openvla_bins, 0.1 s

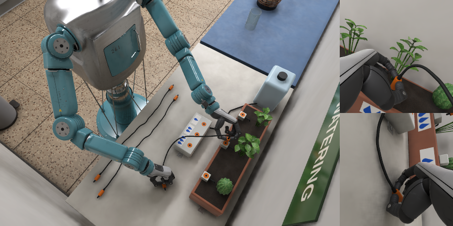R -25 314 1052, 7 84 53, 98 -15 11, 1, tips 18 34 105, 21 58 107, 7 44 70. L 236 115 982, -1 100 -8, -100 -1 -2, 3, tips 19 -33 107, 20 -57 108, 6 -46 62. Base. Camera 1914, 2 -48 -88

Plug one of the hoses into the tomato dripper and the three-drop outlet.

129 124 124 139 128 131 0 128 128 128 128 128 128 128 128 126 128 128 128 128 128 128 0 128 128 128 128 128 128 128 128 128 128 128 128
